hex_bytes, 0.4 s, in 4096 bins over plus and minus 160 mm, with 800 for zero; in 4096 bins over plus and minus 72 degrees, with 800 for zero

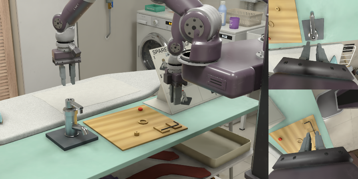R 162 629 1546, 2 100 0, 41 -1 -91, 18. L -245 527 1485, 1 100 1, -92 1 -39, 24. Base. Camera 1621, 0 35 94, 100 0 0

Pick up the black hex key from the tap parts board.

64D82CAEB8048006F9CFB800800800800800800BEE800800800
